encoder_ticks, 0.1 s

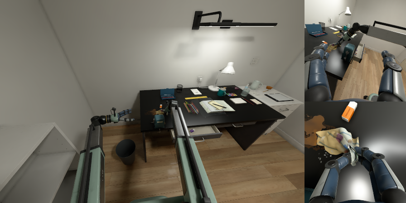R joints 9 84 262 9 -54 63, 850 -262 783, 52 4 -85, 24 -97 10, 0, tips 0 -7 147, 12 4 147, -12 4 149. L joints 16 83 146 86 -94 7, 641 91 973, 21 -97 -7, -94 -22 25, 126, tips 0 75 145, 12 -74 147, -12 -74 147. Torso joints 549. Camera 47 -10 1535, 80 -9 -60, -11 -99 0
2146,3008,262,2145,1438,2761,0,0,-7,147,12,4,147,-12,4,149,2235,2994,146,3021,983,2131,126,0,75,145,12,-74,147,-12,-74,147,549

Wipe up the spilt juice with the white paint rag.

2155,3028,259,2128,1405,2804,0,0,5,141,12,-2,144,-12,-7,143,2235,2994,146,3021,983,2131,126,0,75,145,12,-74,147,-12,-74,147,549
